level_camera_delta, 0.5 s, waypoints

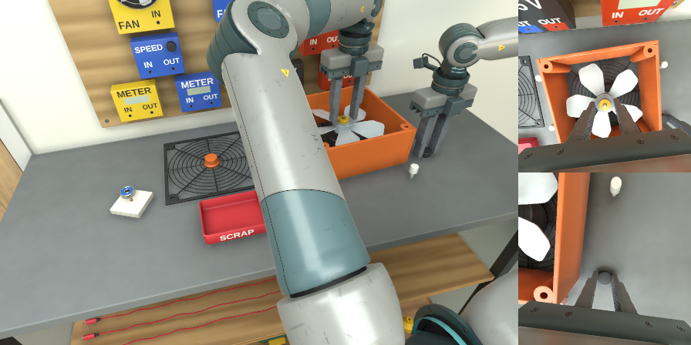R 390 530 671, 0 100 0, 96 0 29, 31. L 187 452 720, 0 100 0, 96 0 29, 43. Base. Camera 546, -3 66 75, 100 5 0

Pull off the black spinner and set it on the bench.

R500502499500501500518 L500503500500500500460 B500500500
